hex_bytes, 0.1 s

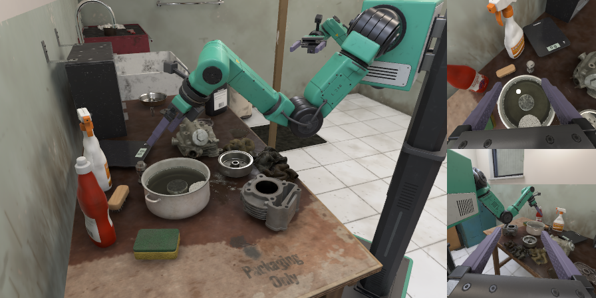R 295 218 1131, -48 7 -87, -87 5 49, 80. L -156 336 680, -58 78 22, 40 4 92, 80. Camera 539, 0 49 87, 100 1 0

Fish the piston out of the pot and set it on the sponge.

80080080080080080000074080E87A7F076C7D3000
